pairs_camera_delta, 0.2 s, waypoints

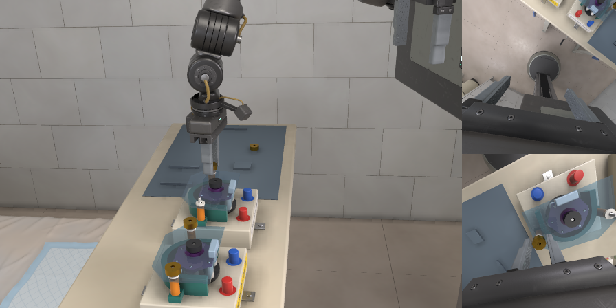R -43 23 1184, 4 91 42, -28 41 -87, 31. L 292 -169 862, 4 91 42, -18 -41 90, 110. Base. Camera 623, -4 -91 -42

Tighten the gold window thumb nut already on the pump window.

R: position x=+0 y=+0 z=+0 rotation rx=+0.0 ry=-0.9 rz=-0.4 | L: position x=+0 y=+0 z=+0 | base forward=+0 left=+0 turn_left=+0.0
